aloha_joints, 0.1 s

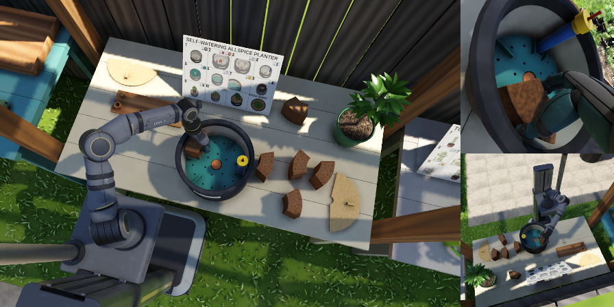R joints -25 56 -61 91 30 68 75, 451 -161 170, -1 34 -94, -46 -84 -30, 62, tips 14 5 105, 20 80 105, 5 79 105. Torso joints 578. Base. Camera 87 -384 1395, 27 7 -96, 24 -97 0
[-0.439, 0.981, -1.060, 1.588, 0.516, 1.191, 1.308, 0.77, 0.014, 0.005, 0.105, 0.020, 0.080, 0.105, 0.005, 0.079, 0.105, 0.578, 0.000, 0.000, 0.000]

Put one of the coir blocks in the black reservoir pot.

[-0.488, 0.905, -1.127, 1.598, 0.463, 1.243, 1.312, 0.99, 0.012, -0.010, 0.103, 0.020, 0.083, 0.105, 0.005, 0.083, 0.106, 0.578, 0.000, 0.000, 0.000]
